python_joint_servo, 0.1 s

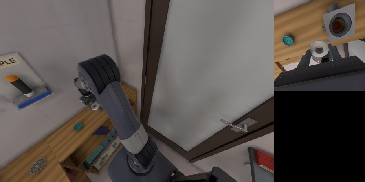R joints -3 34 84 0 62 -5, 522 23 138, 0 0 -100, 14 -99 0, 57. Torso joints 531. Base. Camera -1 95 700, 50 -51 -70, -71 -70 0
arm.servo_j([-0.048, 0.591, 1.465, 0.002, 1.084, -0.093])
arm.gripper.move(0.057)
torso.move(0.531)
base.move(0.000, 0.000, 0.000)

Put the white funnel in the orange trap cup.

arm.servo_j([0.043, 0.623, 1.372, -0.003, 1.143, -0.182])
arm.gripper.move(0.049)
